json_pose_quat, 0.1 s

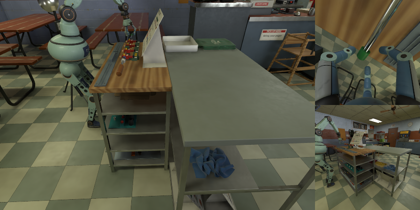R 450 240 907, 17 3 -99, -99 0 -17, 64, tips 0 -40 147, 35 20 147, -35 20 146. Base. Camera 662 -1657 1332, 3 83 -56, 100 -3 0
{"arm": {"position": [0.450, 0.240, 0.907], "rotation": [0.069, -0.705, 0.704, -0.050], "gripper": 0.064, "thumb": [0.000, -0.040, 0.147], "index": [0.035, 0.020, 0.147], "middle": [-0.035, 0.020, 0.146]}, "base": [0.000, 0.000, 0.000]}

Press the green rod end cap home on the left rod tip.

{"arm": {"position": [0.448, 0.257, 0.904], "rotation": [0.064, -0.703, 0.706, -0.059], "index": [0.035, 0.020, 0.146], "middle": [-0.035, 0.020, 0.147]}}
